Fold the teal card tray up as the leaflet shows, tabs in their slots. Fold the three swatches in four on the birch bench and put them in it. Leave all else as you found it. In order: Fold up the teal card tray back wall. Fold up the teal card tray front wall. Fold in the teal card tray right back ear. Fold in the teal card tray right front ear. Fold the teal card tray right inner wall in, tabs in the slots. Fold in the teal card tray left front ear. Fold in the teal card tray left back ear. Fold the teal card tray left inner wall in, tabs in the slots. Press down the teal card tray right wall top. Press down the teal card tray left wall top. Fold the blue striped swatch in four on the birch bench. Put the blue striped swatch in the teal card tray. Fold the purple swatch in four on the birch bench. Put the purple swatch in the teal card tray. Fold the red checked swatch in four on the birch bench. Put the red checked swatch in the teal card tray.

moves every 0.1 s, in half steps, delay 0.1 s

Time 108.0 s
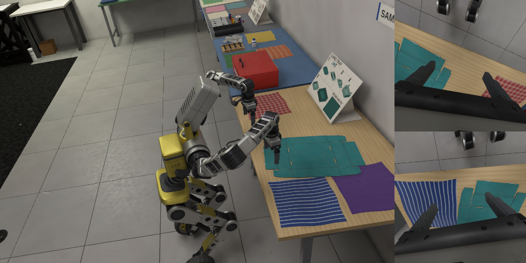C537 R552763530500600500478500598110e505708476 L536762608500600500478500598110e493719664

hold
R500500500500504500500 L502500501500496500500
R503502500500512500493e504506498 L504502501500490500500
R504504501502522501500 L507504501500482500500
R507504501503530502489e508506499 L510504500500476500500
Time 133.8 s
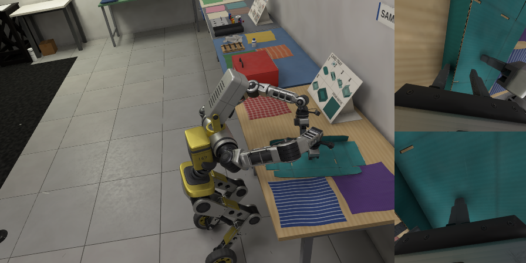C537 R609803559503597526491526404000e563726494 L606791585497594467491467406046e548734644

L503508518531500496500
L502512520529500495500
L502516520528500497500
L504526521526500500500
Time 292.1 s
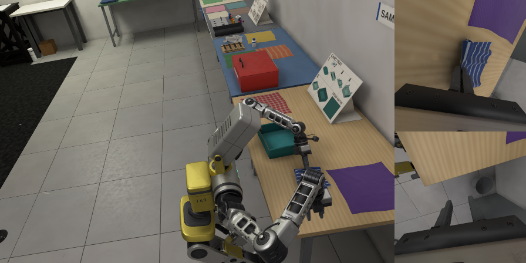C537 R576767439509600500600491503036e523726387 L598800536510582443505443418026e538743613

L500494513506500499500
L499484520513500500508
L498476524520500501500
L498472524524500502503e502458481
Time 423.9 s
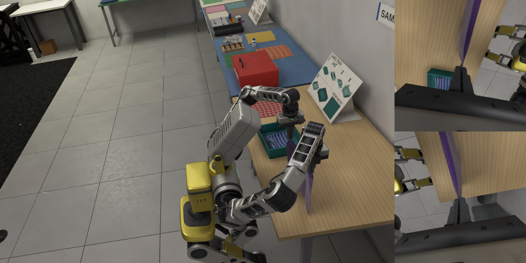C537 R578738475500600504600500510002e536703418 L572739534501600496401500490002e534709592

R477478500 L478478503
R487490500 L487488500
hold
R500500500
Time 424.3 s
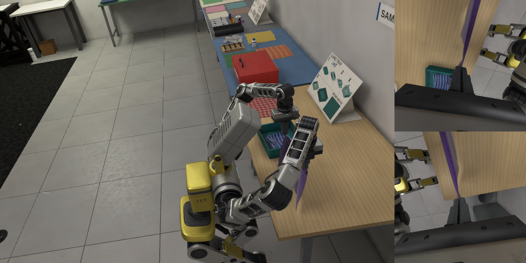C537 R574734475500600504600500510002e534702418 L568734534500600496401500490002e532708592

hold
hold
hold
hold
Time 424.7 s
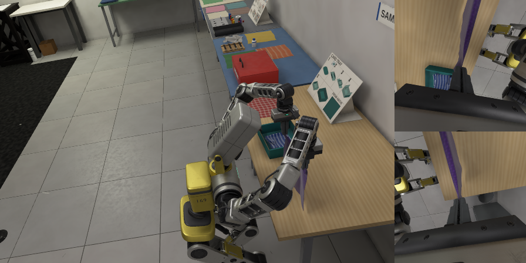C537 R574734475500600504600500510002e534702418 L568734534500600496401500490002e532708592

hold
hold
R500510500 L500512500
R500524500 L502524501
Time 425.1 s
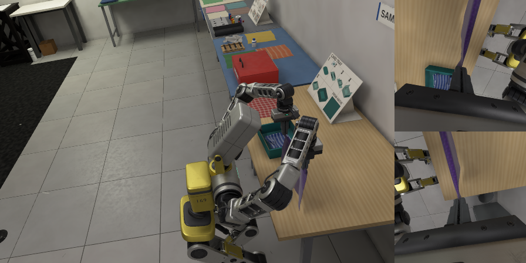C537 R574734475500600504600500510002e534703418 L568734534500600496401500490002e532708592

R507532501 L506532502
R514534501 L514536501
R529538502 L529540502
R543542504 L543542504
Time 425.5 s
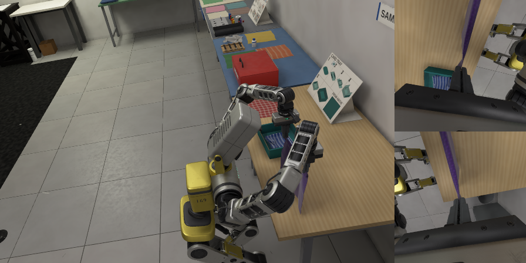C537 R576741476500600504600500510002e537705417 L570742534500600497401500490002e534711594

R555546505e528514517 L552544505
R557548505e531514519 L559546506
R562548506e535520520 L562548506
R565550505e535522523 L562550506
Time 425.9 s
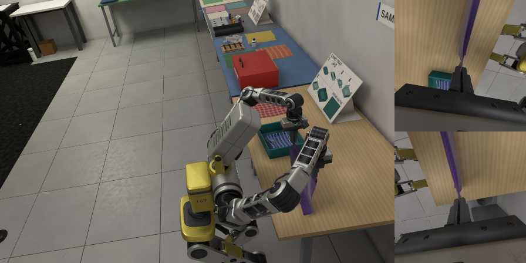C537 R588751477499600504600500510002e544709421 L582752536500600496401500490002e540716592

R563550504 L563552507
R562550506 L563550507
R562552506 L562552506e526522480
R560552505 L559552506
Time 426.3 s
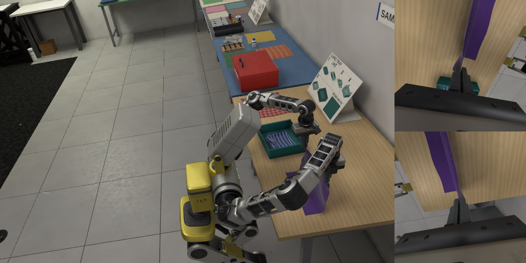C537 R602763478499600504600500510002e552715427 L596763537500600496401499490002e547722589

R553546504 L552546505
R545540505 L545540505
R530530504 L530530504
R517518501 L519520502
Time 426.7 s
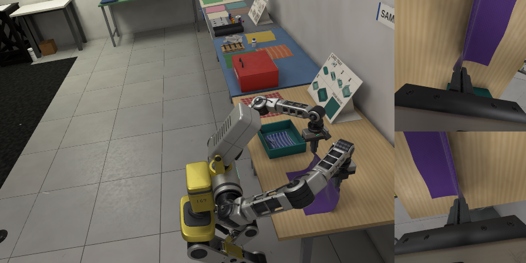C537 R613773479499600504600500510002e558721432 L607773538500600496401500490002e551727585

R507508501 L507508501
R503502500
hold
hold
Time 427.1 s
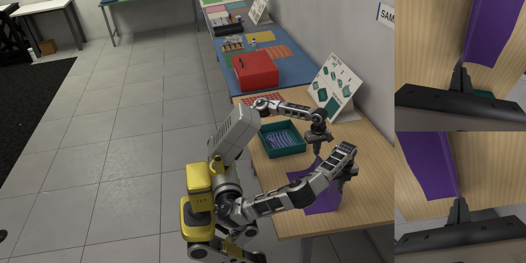C537 R614774480500600504600500510002e558722432 L608775538500600497400500490002e552728585

hold
hold
L500498500
hold
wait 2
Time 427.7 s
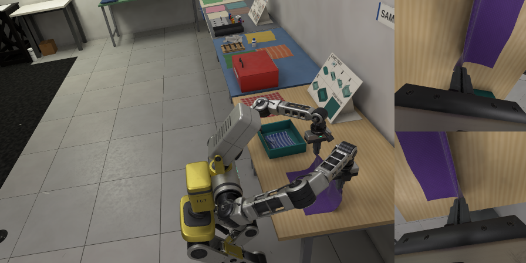C537 R614774480500600504600500510002e558722432 L608774538500600496401500490002e552728585

hold
R492504494 L494504495
R480510489500502500500 L485510490500502500500
R465524490500502497500 L469524491501502498500
R454538494 L455538495501502496500
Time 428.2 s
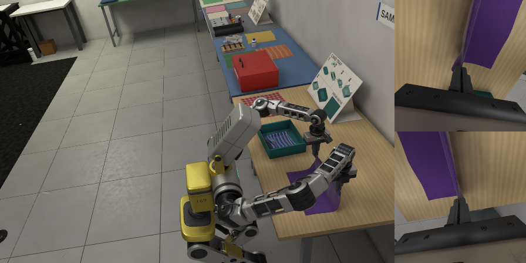C537 R610777478501600504600499509002e556721427 L605777537501600497400501491002e551728587

R447548496500500497500e480494461 L447548496
R444550496501500496500e479494463 L444550496500500497500
R443550495501500496500e481498462 L441550497501500496500
R444548494501500496500e485500468 L443548495499500494500
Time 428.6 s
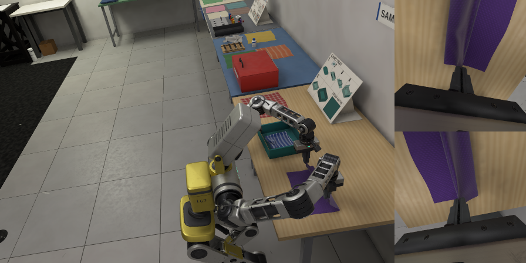C537 R598788477504600504600495509002e552720419 L592788536504600497400504491002e547730595

R445544495e487502474 L445546495
R447540496e488502480 L448540497
R453532495 L453530498
R460522496 L460522496
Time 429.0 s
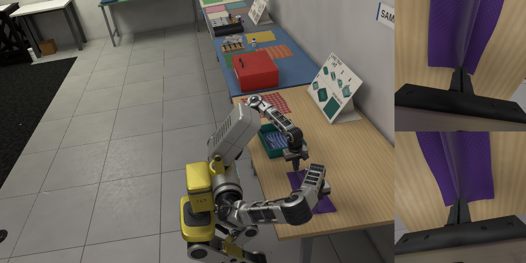C537 R587797476505600504599494509002e549720414 L581797535506600497401506491002e545731600

R473518496500500503500 L471518498500500503500
R486516499499500504500 L486516499501500506500e501500498
R497516500498500506500 L497516500501500506500
R506516499499500504500 L506516502499500504500
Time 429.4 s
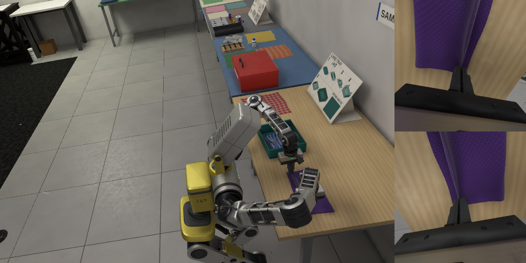C537 R583800476503600504600497509002e550721413 L577800534503600497400503491002e545732600

R510514500499500504500 L509514502499500504500
R510510500499500504500 L510510500500500503500
hold
hold
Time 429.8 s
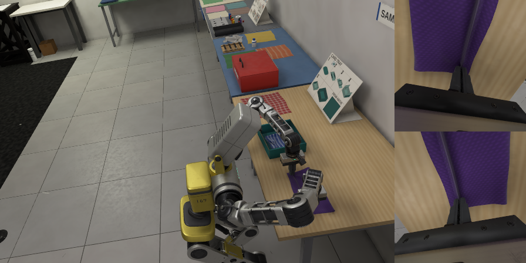C537 R584802476500600503600500509002e552723414 L579803534501600497400500491002e546733599

R500500500 L500500500500500500500
hold
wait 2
R500504500 L500504500
R498506499 L499506502
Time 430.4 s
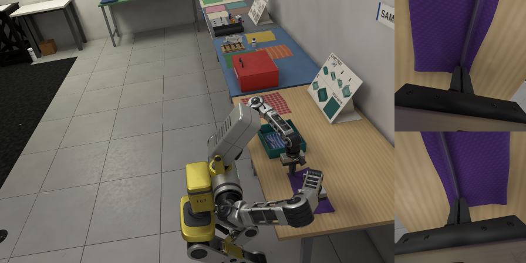C537 R584803476500600503600500509002e552723414 L579803534501600497400500491002e546734599

R497506500 L497506500
R497504500500500500510 L497506500500500500510
R493502499 L493506499
R488502498500500500507 L488504498500500500507
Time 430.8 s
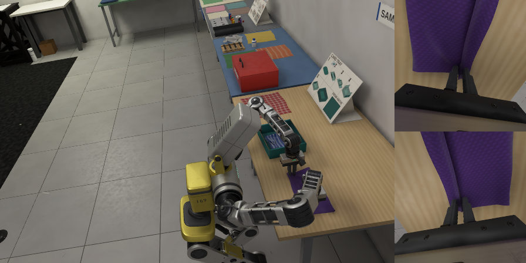C537 R583804476500600503600500509012e552723414 L578803534501600497400501491012e546734599

R488502498 L487504500
R491500498500500500507 L490502500499500502507
R491500498 L493502499
R493502499500500500504 L491502498500500500504
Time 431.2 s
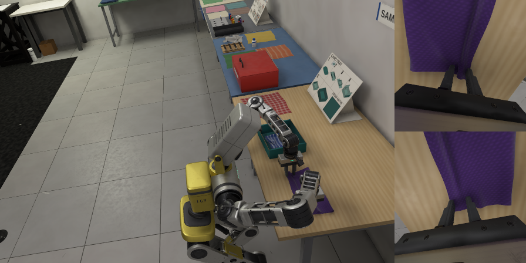C537 R581804475500600503600499509026e551723413 L576803534500600496400500491026e546734600

R494502501 L491502498
R496498499 L494500501
R497490500 L497492500
R499480502 L500480500
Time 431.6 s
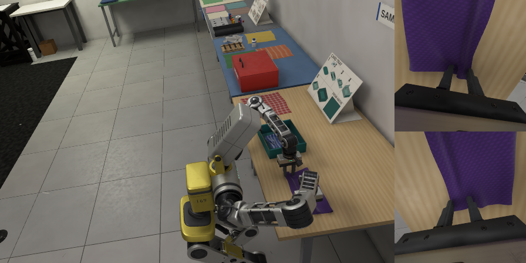C537 R580803475500600503600499509030e550723413 L575803534501600497400500491030e545733600

R503466500 L503466500
R507462501e490484500 L507462501
R506474502e495486503 L506474499
Re499496502
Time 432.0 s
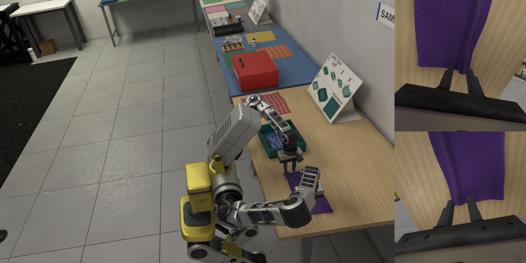C537 R581796475500600503600499509030e549720413 L575796534501600496400500491030e544731600

R500500500
hold
R501498498 L502498501500500500503
R502488491 L503494500502492501500
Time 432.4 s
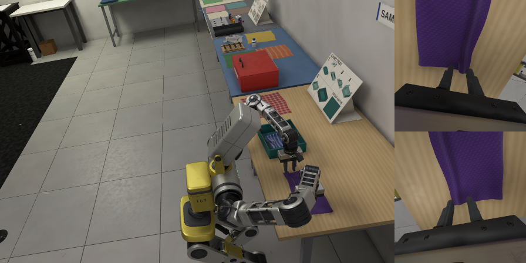C537 R581796475500600503600499509030e549720412 L576796534501600497400500491033e544731600

R504476482500500500503 L505486497502484501500
R504462473 L509478495502474501500
R505454465 L512472494503466500500
R505452458 L512472492503462500500e499476482
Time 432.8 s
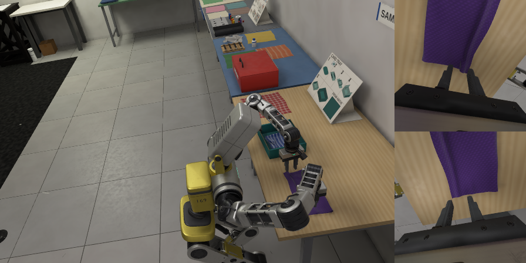C537 R582788470500600504600499509033e544719408 L578791533501600498404500472033e544728598

R505454455 L512476489502462501503e500476477
R502458453498502496500 L513480490502464501500
R500460452497504495500e464494471 L513484487503464500500
R497462449497506495500e462494470 L512488484501462498500
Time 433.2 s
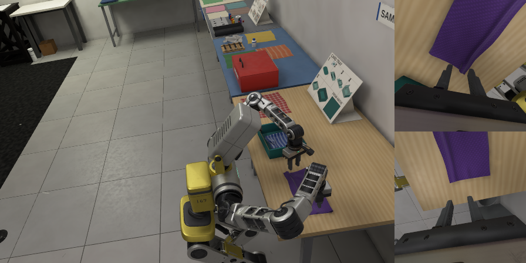C537 R583779459503600503600497507033e537719401 L580787531500600500416500446036e545724593

R494464447498506493500 L515490484498462496504
R492468443497504495500e466522460 L515490484498464496500
R489472443497504495500e470530461 L515490481498464496503
R492478453 L515492478497464495500
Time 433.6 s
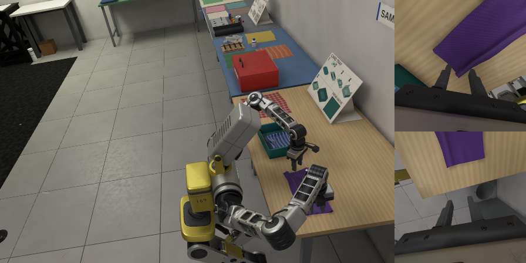C537 R581771447507600501600493504033e529723392 L584785527503600499434501425043e545721589

R493484467500502497500 L516492477497464495500
R497492482 L516494477498464496500
L516494474499462494504
L517494472499462494500
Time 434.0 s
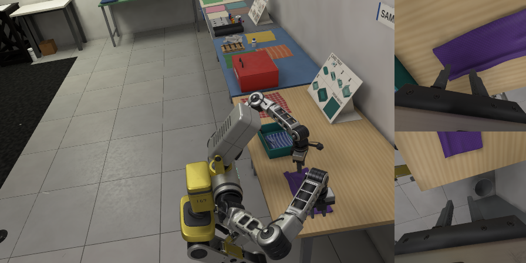C537 R580769442509600501600491503033e527725389 L587783522507600499458502409047e546718584

L517494472497464495500
L518496471497464495500
L518496468498464496505
L516498467498464496500
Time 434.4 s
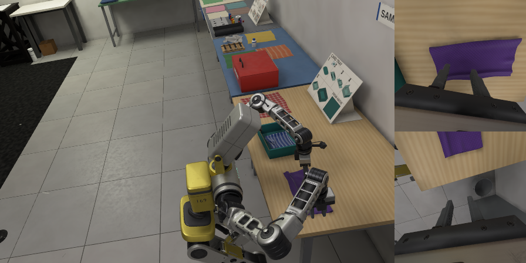C537 R580769442509600501600491503033e527724390 L591782515511599500485502401052e548717576

L516498467498464496500
L514498473498470496500
L511500480498480496500e498490473
L505500491500490497500
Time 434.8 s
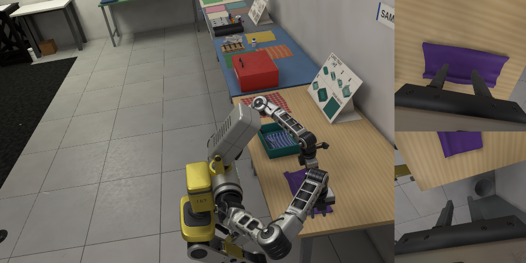C537 R580769442509600501600491503033e527724390 L594782509514599501508500400052e548715569

hold
L500500500
hold
L500502500
L497510498499500502500
L495520496499500504500
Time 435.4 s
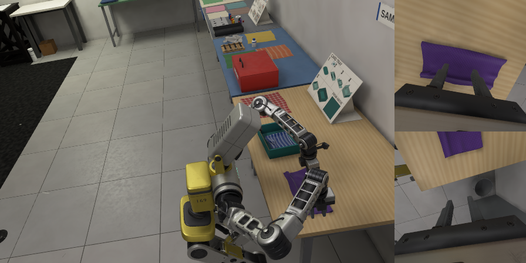C537 R580769442509600501600491503033e527724390 L594782509514599502509500400052e549715568

L491530495501500506500
L488540493501500506500
L486544492498500506500
L486544492499500507500
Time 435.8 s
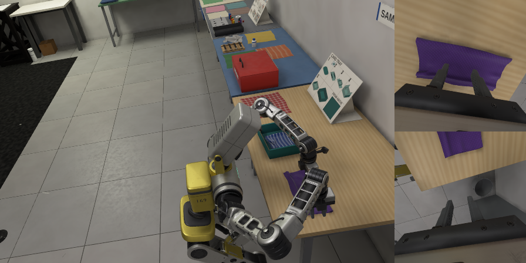C537 R580769442509600501600491503033e527724390 L592789507510599501509500400052e551718567

L486542492499500507500
L487542490499500507500
L491534493
L494526495500500503500
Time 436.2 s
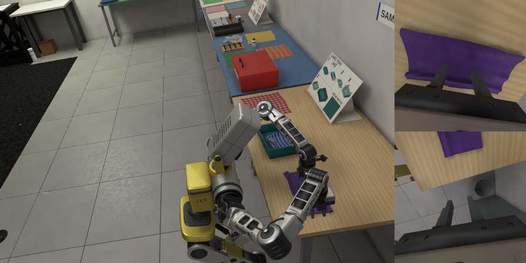C537 R580769442509600501600491503033e527724390 L589799506505600501509500400052e554722565

L496520499499500502500
L500518500
L500514500
L500510500
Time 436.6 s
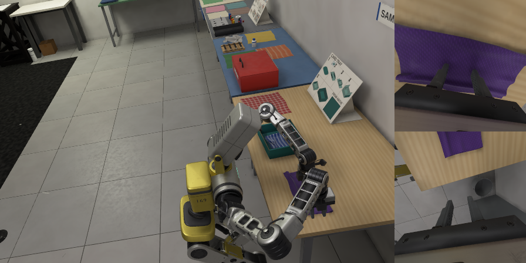C537 R580769442509600501600491503033e527724390 L588803505504600500509500400052e555724565

L500506500
hold
L500504500500500500495
hold
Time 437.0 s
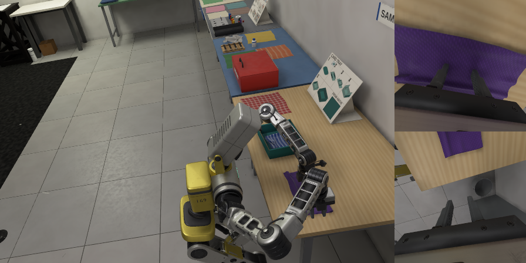C537 R580769442509600501600491503033e527724390 L588804505504600500509500400050e555724565

hold
hold
L500504500502500501495
hold
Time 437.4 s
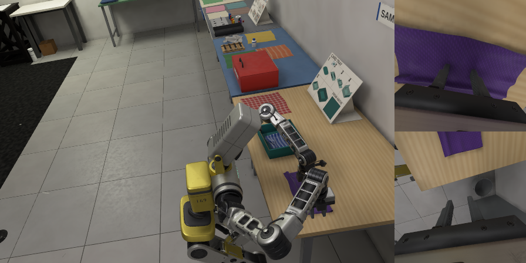C537 R580769442509600501600491503033e527724390 L589804505504600501509500400043e555724565

hold
L499504502500500500495
hold
hold
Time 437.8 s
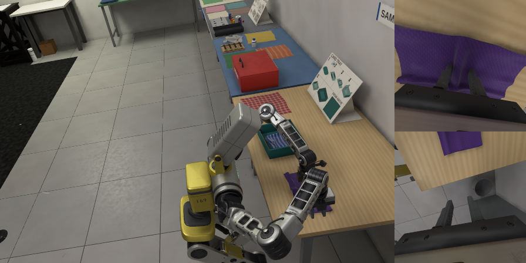C537 R580769442509600501600491503033e527724390 L588804505504600501509500400038e555724565

L499504502500500500495
hold
hold
L500504500500500500495
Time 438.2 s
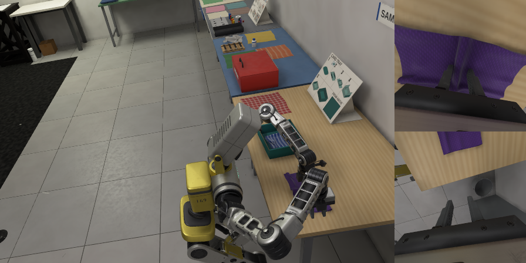C537 R580769442509600501600491503033e527724390 L588804505504600500509500400033e555724565

hold
L500504500502500501495
hold
hold
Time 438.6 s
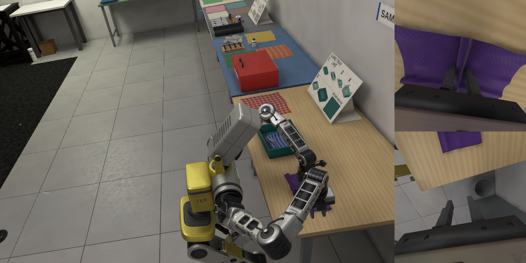C537 R580769442509600501600491503033e527724390 L588804505504600501509501400023e555724565

hold
L499504502500500500495
hold
hold
hold
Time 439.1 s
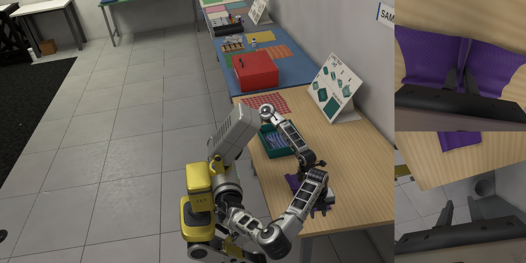C537 R580769442509600501600491503033e527724390 L588804505504600501509500400018e555724565

L500504500500500500494
hold
hold
hold
L499504502500500500494
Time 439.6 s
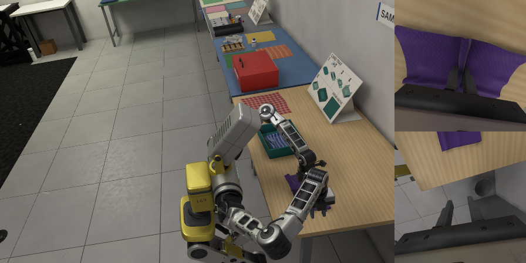C537 R580769442509600501600491503033e527724390 L588804505504600501509500400012e555724565

L499504502500500500494
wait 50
L500502500
L500498500
L500496500
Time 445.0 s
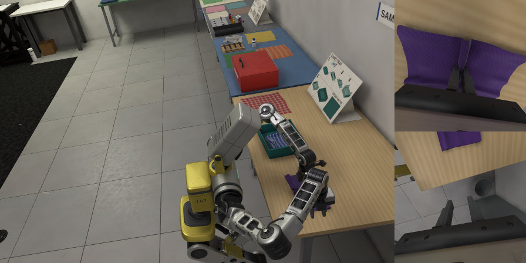C537 R580769442509600501600491503033e527724390 L588803505504600501509500400007e555724565

L500494500
L500490500
L500484500
L500478500
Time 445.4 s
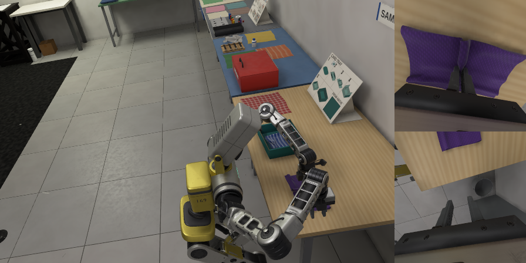C537 R580769442509600501600491503033e527724390 L588801505504600501509500400007e554723565

L500476500
L500476500
L500478500
L500486500
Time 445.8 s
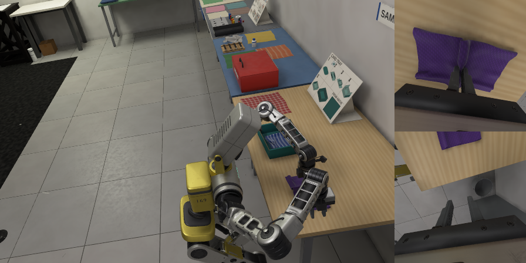C537 R580769442509600501600491503033e527724390 L588796505504600501509500400007e553721566

hold
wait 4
L500502500
hold
hold
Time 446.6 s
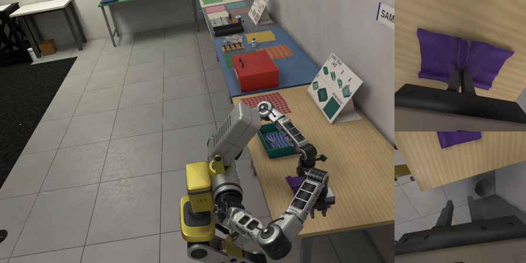C537 R580769442509600501600491503033e527724390 L588795505504600501509500400007e553721566

hold
L501492498
L501482496
L501470493
L500462490
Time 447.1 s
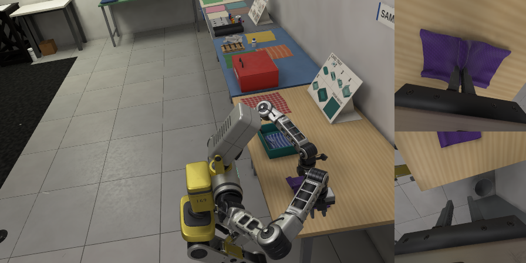C537 R580769442509600501600491503033e527724390 L589792504504600501509500400007e552720565

L501458486
L501456483
L501454483
L501454483
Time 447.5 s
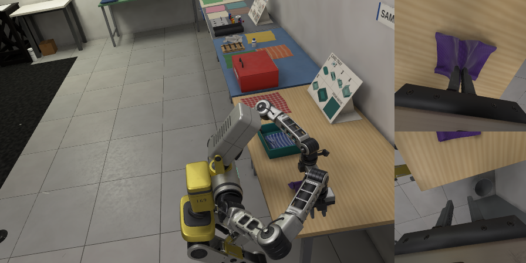C537 R580769442509600501600491503033e527724390 L589782501504600501509500400007e551717562

L502454481
L504458482
L501466486
L502476488
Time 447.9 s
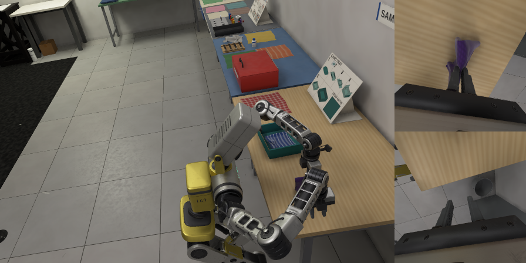C537 R580769442509600501600491503033e527724390 L589773497504600501509500400007e549715558

L501488493
hold
hold
hold
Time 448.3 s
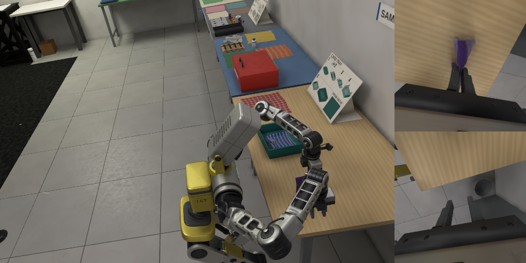C537 R580769442509600501600491503033e527724390 L589771496504600501509500400007e549715557

hold
hold
hold
hold
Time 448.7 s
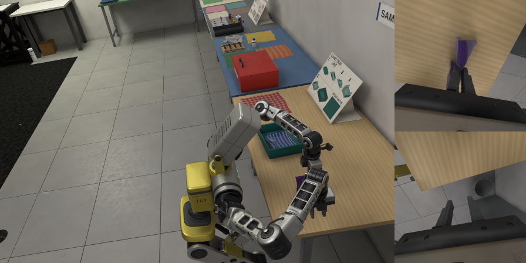C537 R580769442509600501600491503033e527724390 L589771496504600501509500400007e549715557

hold
hold
hold
hold
